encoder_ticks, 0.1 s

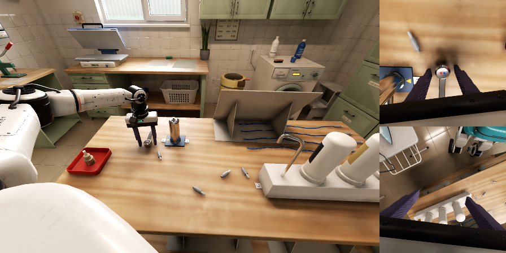R joints 154 33 -126 71 -43 112 -149, 418 -268 480, 0 0 -100, 0 100 0, 128. L joints 81 72 -96 77 -89 75 -132, 451 524 16, 0 0 -100, -68 73 0, 62. Torso joints 389. Head 35 38. Camera 141 50 531, 64 45 -62, 58 -82 0
3805,2421,618,2858,1554,3326,351,128,2968,2871,953,2929,1031,2900,547,62,389,2448,2481

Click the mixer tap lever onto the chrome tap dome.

3805,2421,618,2858,1554,3326,351,128,2969,2872,953,2929,1031,2902,541,28,389,2448,2481
